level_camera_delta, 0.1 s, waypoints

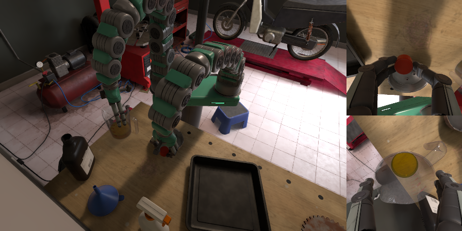R -246 600 589, -5 100 -3, 52 0 -86, 126, tips 0 -76 146, 12 74 146, -12 74 147. L -22 651 425, -2 99 11, -91 -7 40, 30, tips 0 24 145, 12 -23 147, -12 -23 147. Camera 740, 2 72 69, 100 -2 0

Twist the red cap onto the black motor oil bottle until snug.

R500501501500499500500t500500500i500500500m500500500 L500500500500500500485t500470486i500525490m500525490
